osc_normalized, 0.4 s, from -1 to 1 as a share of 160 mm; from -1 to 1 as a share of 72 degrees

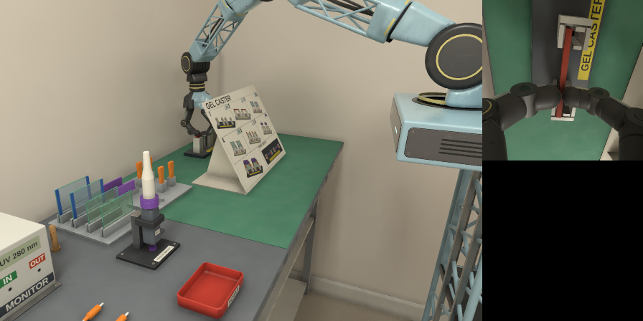R 834 -295 72, -5 -1 -100, -100 0 5, 0, tips 0 -14 158, 30 110 168, 0 10 160, -30 109 168. Base. Camera 245 932 468, 30 -89 -34, -94 -33 3

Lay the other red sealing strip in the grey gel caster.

[-0.002, 0.001, -0.146, 0.000, 0.000, 0.000, 1.00, 0.000, 0.000, 0.000, 0.000, 0.000, 0.000, 0.000, 0.000, 0.000, 0.000, 0.000, 0.000, 0.000, 0.000, 0.000]
